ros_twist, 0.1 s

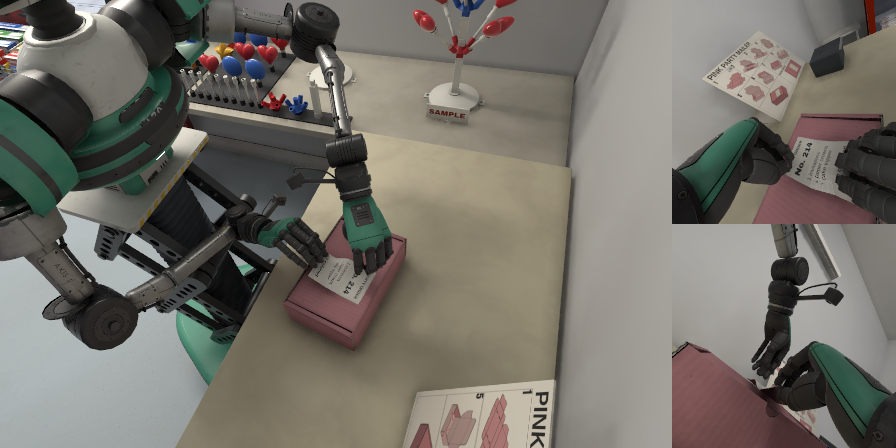R 394 -33 102, 88 -28 -38, 39 -2 92, 0, tips 14 39 124, 21 50 123, 4 52 124, -13 50 122, -28 52 110. L 481 -39 110, 3 -16 -99, -58 80 -15, 0, tips 14 -44 123, 22 -53 126, 4 -51 125, -13 -50 121, -28 -53 109. Base. Camera 642 -407 773, -29 54 -79, 93 34 -11

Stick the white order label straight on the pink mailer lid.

right_twist: {linear: {x: 0.000, y: 0.000, z: 0.000}, angular: {x: 0.00, y: 0.00, z: 0.00}}
right_gripper: {position: 0.000}
right_thumb: {thumb_x: 0.000, thumb_y: 0.000, thumb_z: 0.000}
right_index: {index_x: 0.000, index_y: 0.000, index_z: 0.000}
right_middle: {middle_x: 0.000, middle_y: 0.000, middle_z: 0.000}
right_ring: {ring_x: 0.000, ring_y: 0.000, ring_z: 0.000}
right_little: {little_x: 0.000, little_y: 0.000, little_z: 0.000}
left_twist: {linear: {x: -0.001, y: -0.034, z: -0.055}, angular: {x: 0.00, y: 0.00, z: 0.00}}
left_gripper: {position: 0.000}
left_thumb: {thumb_x: 0.000, thumb_y: 0.000, thumb_z: 0.000}
left_index: {index_x: 0.000, index_y: 0.000, index_z: 0.000}
left_middle: {middle_x: 0.000, middle_y: 0.000, middle_z: 0.000}
left_ring: {ring_x: 0.000, ring_y: 0.000, ring_z: 0.000}
left_little: {little_x: 0.000, little_y: 0.000, little_z: 0.000}
cmd_vel: {linear: {x: 0.000, y: 0.000}, angular: {z: 0.00}}
